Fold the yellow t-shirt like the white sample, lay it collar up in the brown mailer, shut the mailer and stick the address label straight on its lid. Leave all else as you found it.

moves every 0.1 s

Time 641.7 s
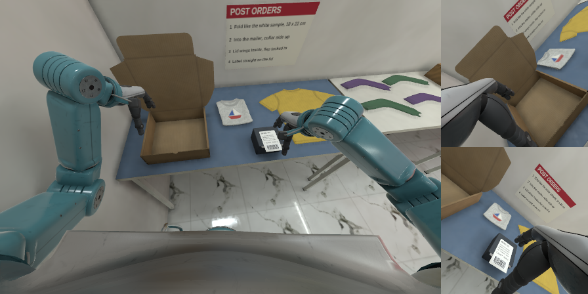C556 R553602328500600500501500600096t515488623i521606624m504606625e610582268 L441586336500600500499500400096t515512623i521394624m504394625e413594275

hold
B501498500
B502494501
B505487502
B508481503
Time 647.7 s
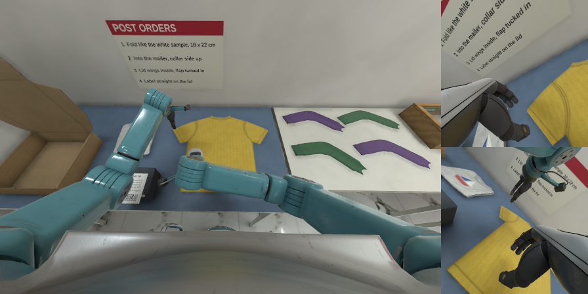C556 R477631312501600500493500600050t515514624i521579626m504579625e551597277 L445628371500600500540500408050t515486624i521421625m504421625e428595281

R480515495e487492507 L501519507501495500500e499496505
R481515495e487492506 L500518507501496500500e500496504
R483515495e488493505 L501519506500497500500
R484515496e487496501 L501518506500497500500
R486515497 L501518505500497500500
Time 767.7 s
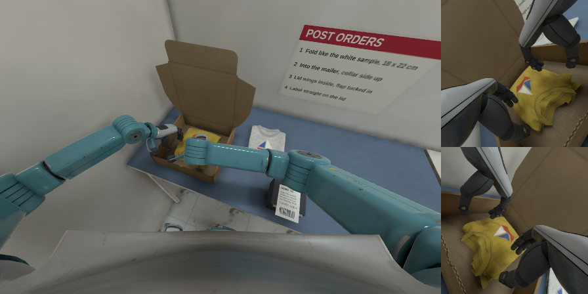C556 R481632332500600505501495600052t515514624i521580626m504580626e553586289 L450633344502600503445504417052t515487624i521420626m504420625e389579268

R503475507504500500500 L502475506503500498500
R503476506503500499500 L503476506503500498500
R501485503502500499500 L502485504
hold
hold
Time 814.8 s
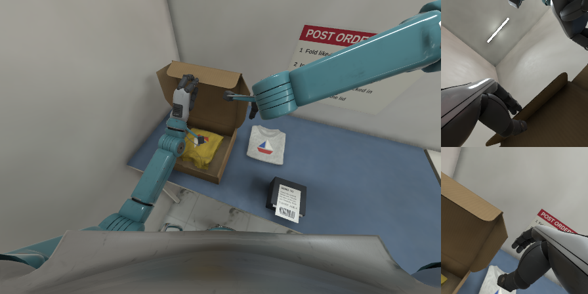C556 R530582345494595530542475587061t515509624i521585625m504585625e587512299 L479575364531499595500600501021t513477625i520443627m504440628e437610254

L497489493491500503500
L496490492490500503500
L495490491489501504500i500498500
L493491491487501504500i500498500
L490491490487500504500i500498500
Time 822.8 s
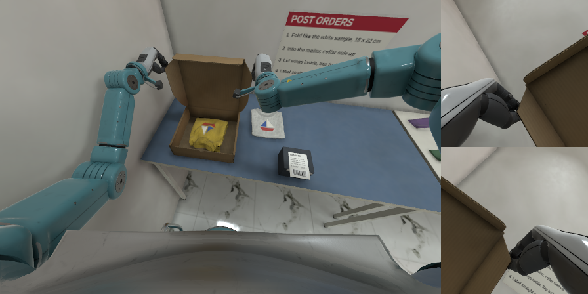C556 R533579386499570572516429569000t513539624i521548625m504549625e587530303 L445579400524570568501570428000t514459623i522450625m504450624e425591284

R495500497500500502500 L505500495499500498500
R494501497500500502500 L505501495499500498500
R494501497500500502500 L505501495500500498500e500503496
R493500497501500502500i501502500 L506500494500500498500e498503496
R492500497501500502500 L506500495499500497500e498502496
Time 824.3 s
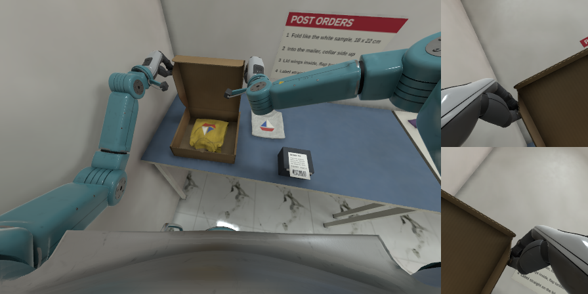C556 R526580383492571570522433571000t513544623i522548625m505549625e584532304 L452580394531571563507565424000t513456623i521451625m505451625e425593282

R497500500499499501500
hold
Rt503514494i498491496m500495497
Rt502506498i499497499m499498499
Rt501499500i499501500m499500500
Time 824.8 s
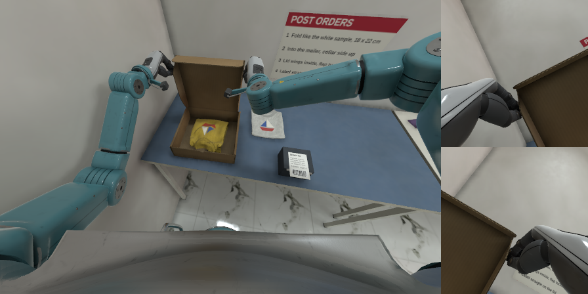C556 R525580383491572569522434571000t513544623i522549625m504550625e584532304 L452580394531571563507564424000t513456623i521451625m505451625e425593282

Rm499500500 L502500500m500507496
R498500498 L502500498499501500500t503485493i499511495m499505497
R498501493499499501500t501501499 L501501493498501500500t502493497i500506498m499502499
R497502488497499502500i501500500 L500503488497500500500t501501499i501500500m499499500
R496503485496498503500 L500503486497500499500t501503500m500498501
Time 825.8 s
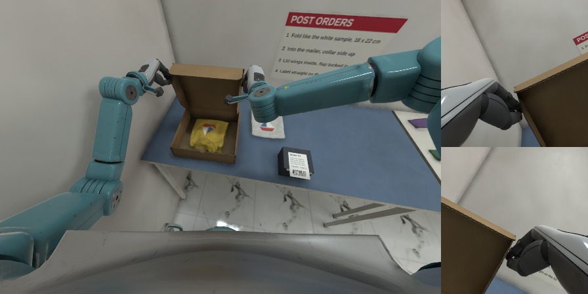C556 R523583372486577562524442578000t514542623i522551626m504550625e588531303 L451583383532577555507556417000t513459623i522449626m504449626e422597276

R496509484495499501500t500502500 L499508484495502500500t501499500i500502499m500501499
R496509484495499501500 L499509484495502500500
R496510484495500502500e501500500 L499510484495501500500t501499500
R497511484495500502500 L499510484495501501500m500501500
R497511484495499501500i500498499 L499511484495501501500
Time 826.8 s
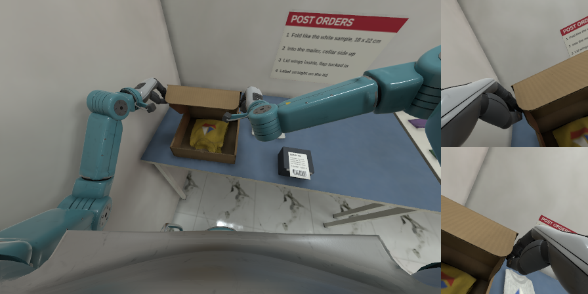C556 R521594356481585549526457586000t514542624i522551625m504550625e590534302 L449594367533586540503541409000t514458623i521449625m504450625e416601266

R497514487495500501500 L499514487495501500500
R498514488495500501500 L499514488495501500500
R498514489495500501500 L499514489495501501500
R498514489495499501500 L499514490495501501500
R498514490495499502500 L499514490496501500500
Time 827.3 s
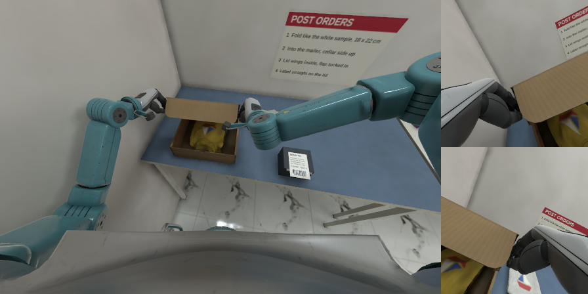C556 R520601349479589541526465590000t514542624i522551625m504550625e590537302 L448601361532589533502534406000t514458623i521449625m504450625e414602262

R498514491495500502500e499505500 L500514491496501500500
R498514492496500501500t501502499e497504501 L500513492496501500500
R498513492496500501500 L500513492496501500500
R498513493496500501500 L500513493496501501500t502498500i499503499
R498512494496499501500 L500512494496501501500
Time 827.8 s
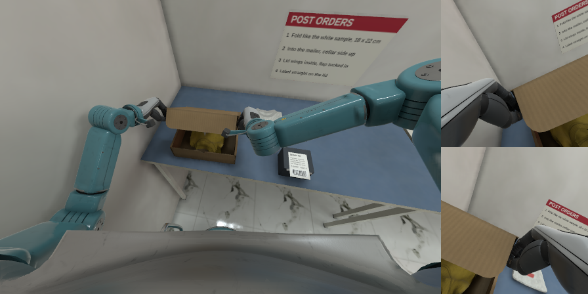C556 R519607345477591535528472592000t514542623i522551625m504550625e589540302 L447607356532591526500528404000t514458623i521449625m504450625e413603258

R498511494497499501500 L500511495t501498500i500503500
R499510495497500500500 L499510495497500500500t501498499
R499510496497500500500 L500509496497500500500
R499508497 L500508497497501500500
Li500502499
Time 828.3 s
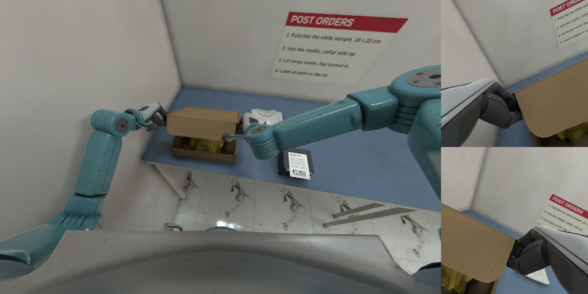C556 R519612343476592531527476593000t514542623i522551625m504550625e589543302 L447612354532592522500523403000t514459623i522450626m504450625e413604257

hold
hold
R500504499499500501500 L500504499499500500500
R500508498498500501500i500497499 L500508497498500501500
R500510497497500501500e499502500 L500510497498500501500
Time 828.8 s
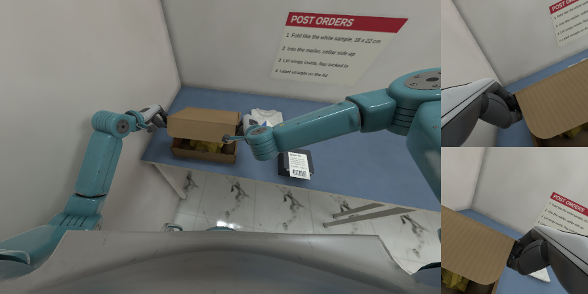C556 R519614342476592529528478593000t514542623i522550625m504550625e590544302 L447614353531593520500521402000t514458623i522449626m504450625e413604256

R500510497497500501500 L500510497498500500500
R499510497497500501500 L500510497498500500500
R499510497497500501500i499498500 L500510497497501500500
R499509498497499501500 L500510497
R499509498 L500509498498501501500
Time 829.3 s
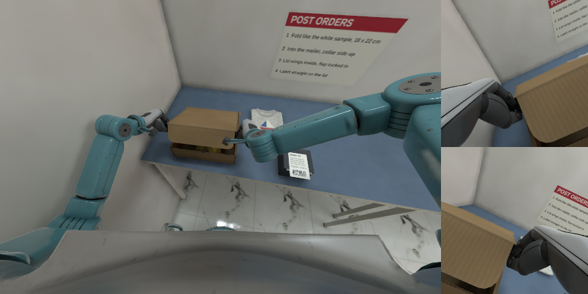C556 R519619341474593524528483595000t514541623i521550626m504550625e589546302 L446619352532593517499518402000t514458623i522449625m504450625e412604255

R500510498498500500500i500498499 L500510498497500501500
R500510498498500500500 L500510498t502498500i499503499
R499510498498500500500 L501510498498501500500
R499509498498500500500 L501509498
R499506499 L501506499t501498499i500502499
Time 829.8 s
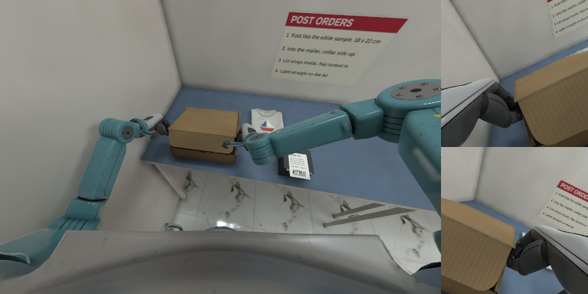C556 R519624339474594521528486595000t514541623i522550625m504550625e589549302 L446623351531594514498515401000t514459624i521450625m504450625e413604254

L500503499499500500500
hold
hold
hold
Lt500514501
Lt499519503i499503499
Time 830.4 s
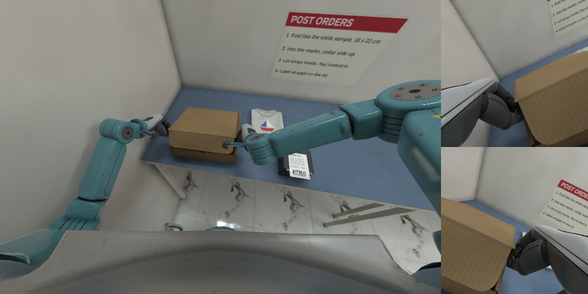C556 R519624339474594521528486595000t514541623i522550625m504550625e589549301 L446624351531594513499514401000t514464624i521450625m504450625e412604254

Lt497525503
L501500500t496526501
Lt496526499
Lt496525497
Lt497519496
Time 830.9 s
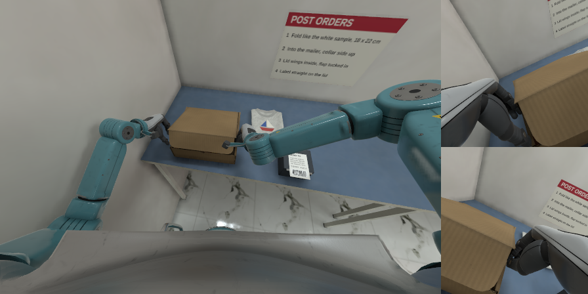C556 R519624339474594521528486595000t514541623i522550625m504550625e589549301 L446624351531594513499514401036t509502625i520451625m504451624e413604254

Lt498515496
Lt498514496
Lt498513495
hold
Lt499506497
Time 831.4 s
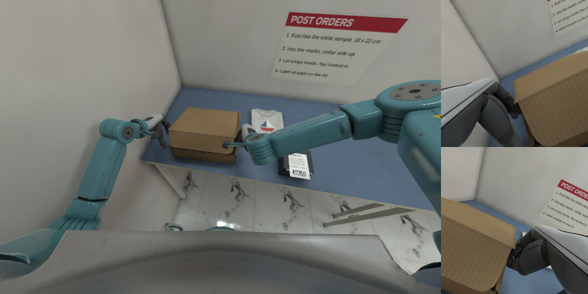C556 R519624339474594521528486595000t514541623i522550625m504550625e589549301 L446624351531594513499514401055t506521618i520451625m504451624e413604254

Lt500502499
Rt500488500
Rt499483502
Rt497476503
Rt496473502
Rt496474500
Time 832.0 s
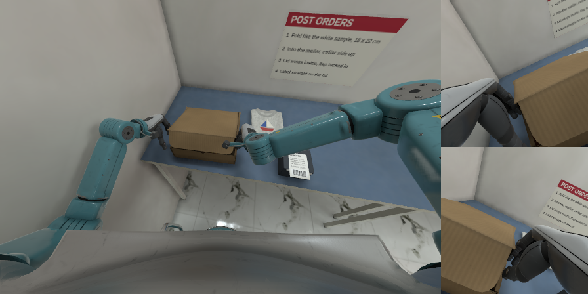C556 R519624339474594521528486595016t511518626i522549625m504549625e589549301 L446624351531594513499514401056t506522618i520451625m504451624e413604254

Rt497475497
Rt497478496
Rt498482496
Rt498486496
Rt499487495
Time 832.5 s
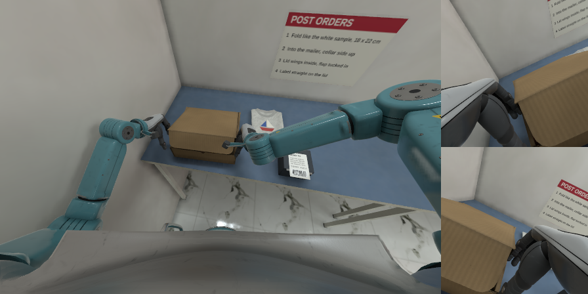C556 R519624339474594521528486595048t507486621i522549625m504549625e589549301 L446624351531594513499514401056t506522618i520451625m504451624e413604254

Rt499491496
Rt499493497
hold
Lt512501501
hold
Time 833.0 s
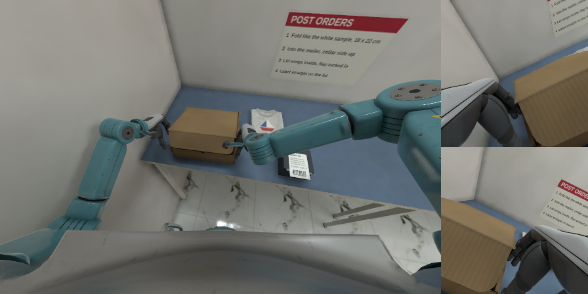C556 R519624339474594521528486595056t506478618i522549625m504549625e589549301 L446624351531594513499514401056t508522618i520451625m504451624e413604254

Lt512501501
Lt511502500
Lt511502499
Lt511504498
Lt510505497
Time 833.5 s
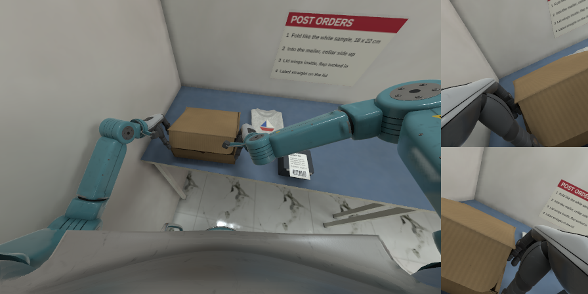C556 R519624339474594521528486595057t506478618i522549625m504549625e589549301 L446624351531594513499514401057t528523619i520451625m504451624e413604254

Lt510503497
Lt511506495
Ri499499500 Lt510505495
Lt507501498
Lt507499499
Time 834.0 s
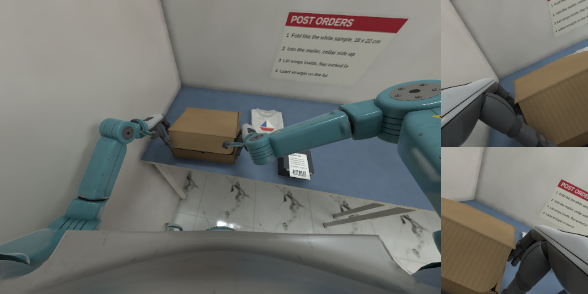C556 R519624339474594521528486595057t506478618i521548625m504549625e589549301 L446624351531594513499514401061t543527614i520451625m504451624e413604254

Lt507498499
Lt509499498
Rt512498500 Lt509499497
Lt508499497
Rt512498500 Lt509500497
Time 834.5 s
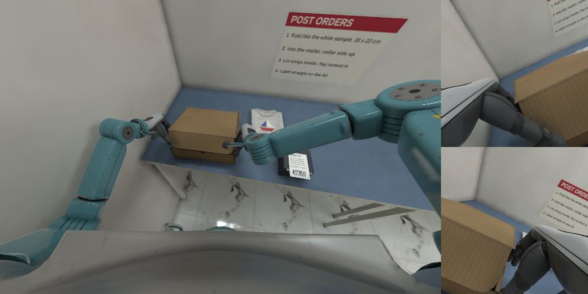C556 R519624339474594521528486595058t514476618i520548625m504549625e589549301 L446624351531594513499514401059t555525611i520452625m504451624e413604254

Rt510499500 Lt505500498
Rt509500500 Lt505500498
Rt510499499 Lt507503495
Rt510499499
Rt508499499
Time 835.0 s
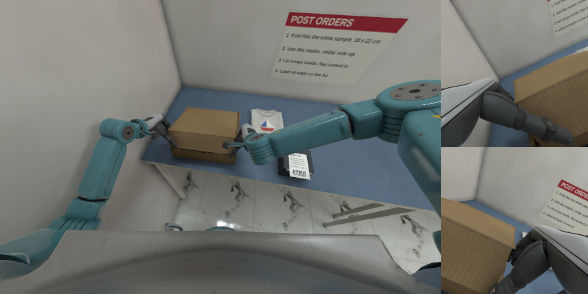C556 R519624339474594521528486595059t529475617i520548625m504549625e589549301 L446624351531594513499514401058t566524607i520452625m504451624e413604254

Rt508499499
Rt510499498
Rt510499497
Rt511497496
Rt510498496
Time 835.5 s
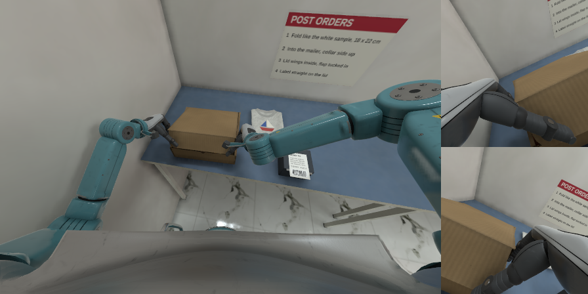C556 R519624339474594521528486595059t544476615i520548625m504549625e589549301 L446624351531594513499514401058t567524607i520452625m504451624e413604254

Rt506499498
R499500500t508499497
Rt508500497 L501500500
R498500500t510499496 L502500500
Rt510499495e497497502
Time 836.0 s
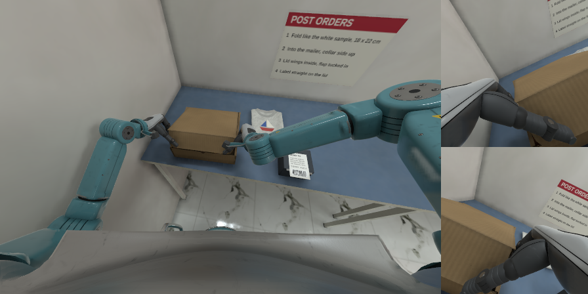C556 R519624339474594521528486595057t557477612i520548625m504549625e589549302 L447624351531594513499514401058t567524607i520452625m504451624e413604254

R498500500t509499495
Rt507497495
hold
hold
Lt489491509
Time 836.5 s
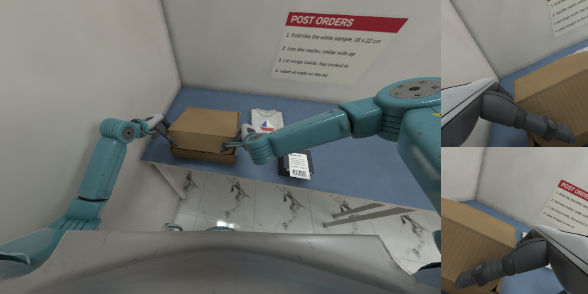C556 R518624339474594521528486595057t568477607i520548625m504549625e588548302 L447623351531594513499514401058t567524607i520452624m504451624e413604254

Lt489486511
Lt489486510
Lt490489507
L501501500t487490506
Lt483490506
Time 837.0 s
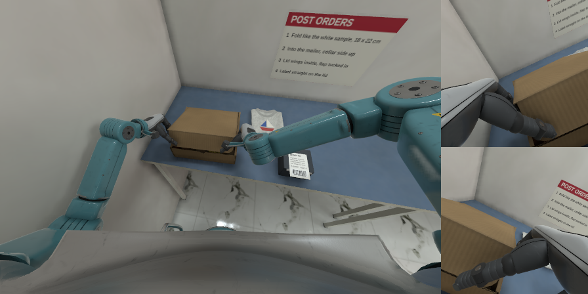C556 R518624339474594521528486595057t568477607i520548625m504549625e588548302 L447623351531594513499514401041t549508620i520452625m504451624e413604254

Lt483488505
Lt491490503
Lt503494501
Lt503501500
hold
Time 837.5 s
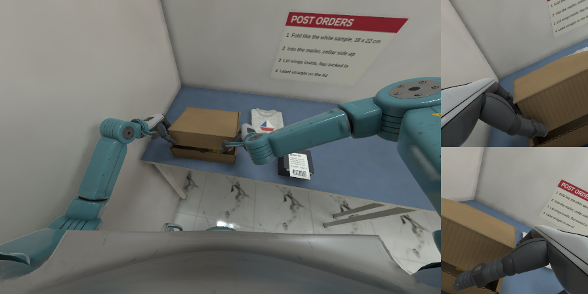C556 R518624339474594521528486595058t568476606i520548625m504549625e588548302 L447623351531594513499514401035t541501623i520451625m504451624e413604254

hold
Rt496504504 Lt505509497
Rt489514511 Lt502510497
Rt489514510 Lt502510497
Rt488513508 Lt502508497
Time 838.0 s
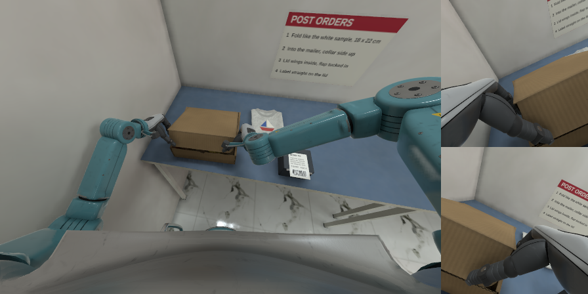C556 R518624339474594521528486595045t558489616i520548625m504549625e588548302 L447623351531594513499514401046t543513620i520452625m504451624e413604254

Rt489510505 Lt503501499
Rt492510504 Lt506495500
Rt490514504 Lt505492501
Rt492519502 Lt503494501
Rt496521501
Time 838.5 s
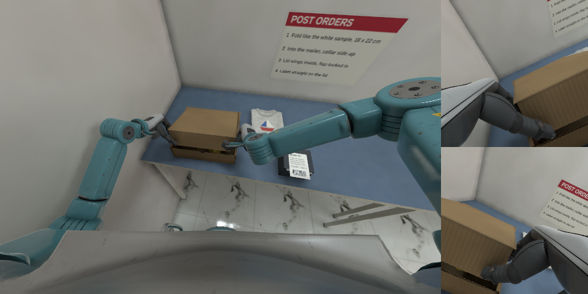C556 R518624339474594521528486595030t545505621i520549625m504549625e588548302 L447623351531594513499514401042t550508620i520452625m504451624e413605254

Rt502519499
Rt502511500 Lt500499500
Rt503502500
R499500501
Lt499492500
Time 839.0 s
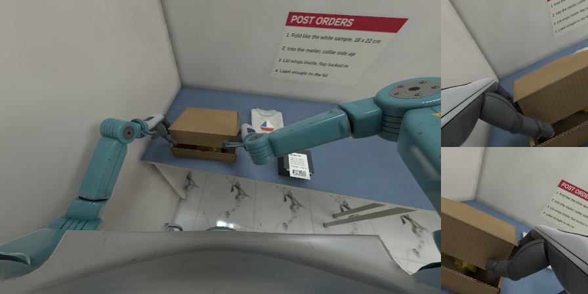C556 R518624339474594521528486595022t547513622i520549625m504549625e588548302 L447623351531594513499514401040t550506620i520452624m504451624e413605254

Rt503486498 Lt498485502
Rt503486498 Lt498484501
Rt503487498 Lt498488500
Rt503493498 Lt498485499
Rt501500500 Lt499483499
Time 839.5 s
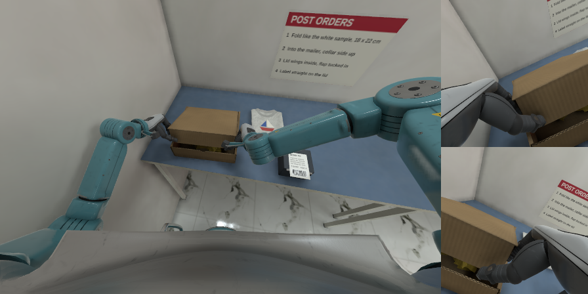C556 R518624340474594521528486595036t551498619i520549625m504549625e588548302 L447624350531594513498514401024t547489621i520451625m505451624e413605254

Rt498504501 Lt501483498
Rt498506501 Lt502487499
Rt497504501 Lt502495500
Lt503500500
hold
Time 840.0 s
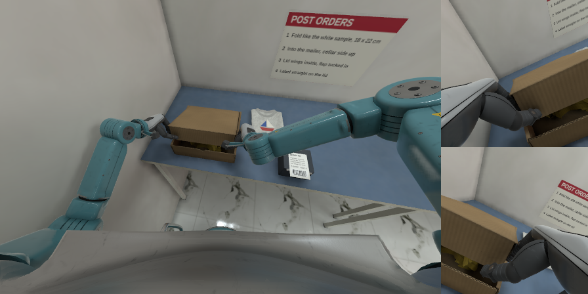C556 R518624340474594521528486595031t548503621i520549625m504549625e588548302 L447624350531594513498514401014t549480621i520451625m504451624e413605254

hold
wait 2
L501500500
R499501500
R498500500 L502500500
R497500500 L503500500
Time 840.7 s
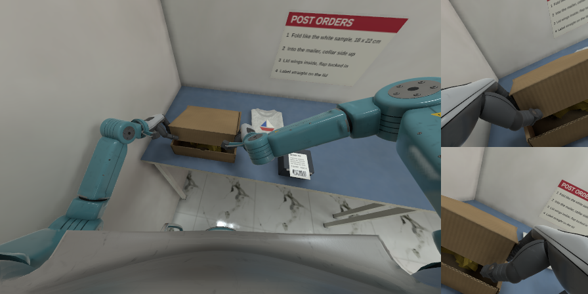C556 R518624340474594521528486595031t548504621i520549625m504549625e588548302 L447624350531594513498514401015t550481621i520451625m504451624e413605254

R497500501
L503500500
hold
hold
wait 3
Rt499508501
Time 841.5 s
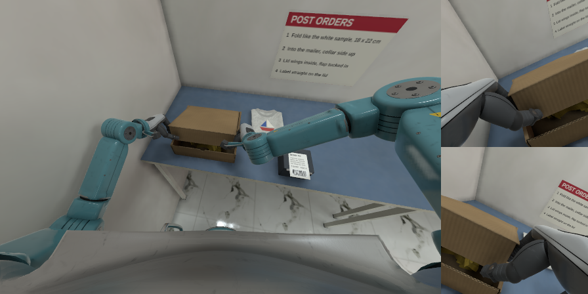C556 R517624340474594521528486595031t548504621i520548625m504549625e587548302 L448624350531594513499514401015t550481621i520451625m505451624e413605254

hold
L501500500
Rt500503500
hold
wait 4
R499502499501502500500 L501501499501499500500
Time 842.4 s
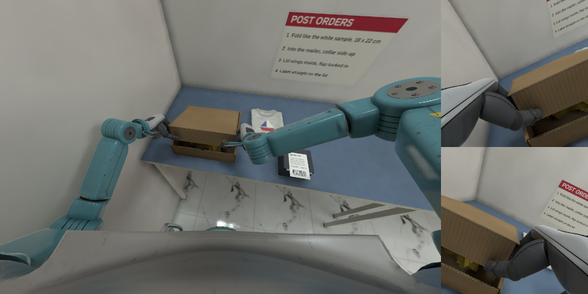C556 R517624340474594521528486595022t547512621i520548625m504549625e587548302 L448624350531594513499514401015t550481621i520451625m504451624e413605254

R498503499501505499500 L501503499502498501500
R498504499501506498500 L501504499502498501500
R498504499502506497500 L501504499502497501500
R498504499502506497500 L501505499502497500500
R498504499502506497500 L502505499503497500500
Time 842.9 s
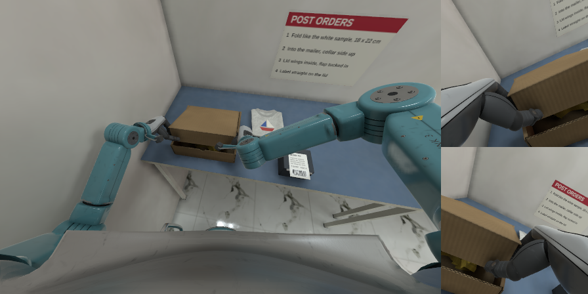C556 R517626339480594526536482591022t547512621i520548625m504549625e582552303 L448625350529594517503517402016t550481621i520451625m504451624e415606251

R498504499501506497500 L502505499503498501500
R498505499501506498500 L501504499502498501500
R498505499502506498500t500499500 L501504499502497501500
R498504499502506497500t502497500 L501504499502497500500
Rt503495499e490502502 L501503499
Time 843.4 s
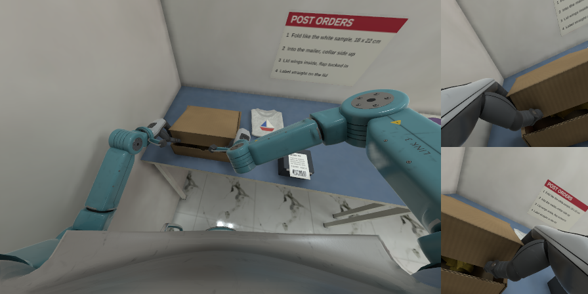C556 R517628339487594530545478587024t547510622i520549625m504549625e576556304 L448628349527594522507521403016t550481621i520451625m504451624e417608248

Rt503495499
Rt500499500
Rt498503500
Rt498504501
R499501500501500500500t498504500 L501501500501500501500
R499503500 L501503500502500500500
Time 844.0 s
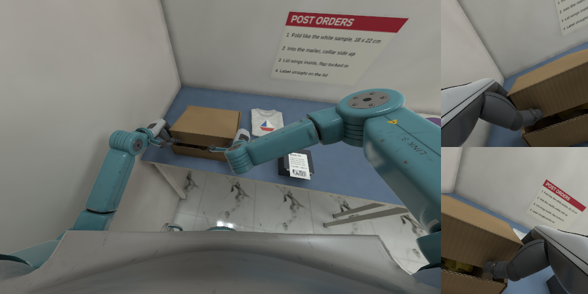C556 R517628338488594531546477586025t548510621i520549625m504549625e575556304 L448628349527593523507522403016t550481621i520450625m505451624e417608247

R499505500502500500500 L501505500502500500500
R499506500503500499500t501500500 L501506500502500500500
R499506500t503499500 L501506500502500500500
R499505500502500500500t503501500 L501506499503500499500
R499505500503500500500t503500500 L501505499
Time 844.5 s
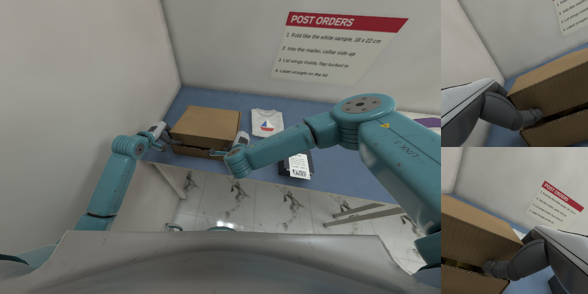C556 R517630338489593535546474585025t549510621i520549625m504549625e574558304 L448630349528592527507526404016t550481621i520450625m504451624e418609244

R499506500503500499500t498501501 L501506499502500499500
R499505500502500499500t499499500e499510497 L501506500503500500500t494513501
R500505500502500500500t500498500e502512495 L501505499503500500500t495519500
R500505500502500500500t502497499e501510496 L501504499
Rt503497499 Lt499503500
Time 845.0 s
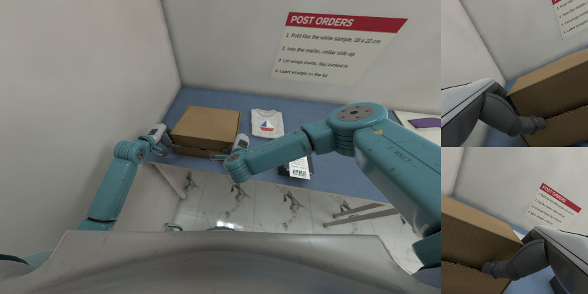C556 R517632339489591539546470584027t550507621i520548625m504549624e574563302 L448632349528591531508530405031t546497621i520450625m505451624e418609242

L501504500500500500500t503492499
Rt502501499 Lt503490500
L501504499
Lt501496500
R500500501500500500500 L500500501500500500500t499498500
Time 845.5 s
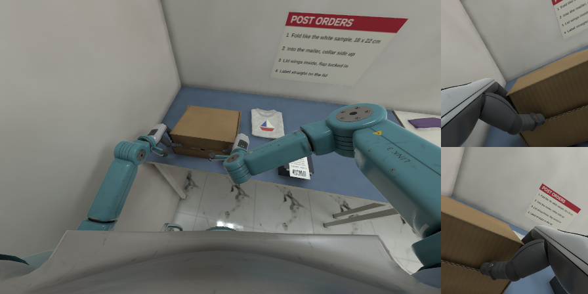C556 R517632339489591539546469584029t551505620i520548625m504549624e574563302 L448632349528590532508531405023t549488621i520451625m505451624e418609242

hold
Rt495508502
Rt491511503 Lt499500501
Rt491513502 Lt501501501
Rt495512501 Lt499500500
